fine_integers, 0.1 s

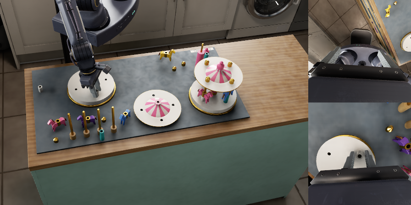R 302 -526 63, 19 4 -98, 18 -98 0, 30. L 304 54 423, 0 0 -100, 0 -100 0, 110. Base. Camera 919 -1418 1276, -24 60 -76, 90 42 6
30245,-52591,6319,-30960,-2831,-3036,2951,30405,5436,42290,-31402,0,32,11000,0,0,0

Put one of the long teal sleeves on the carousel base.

30261,-52553,7797,-30965,-2825,-3042,2951,30419,5398,42289,-31412,0,17,11000,-1,-5,2
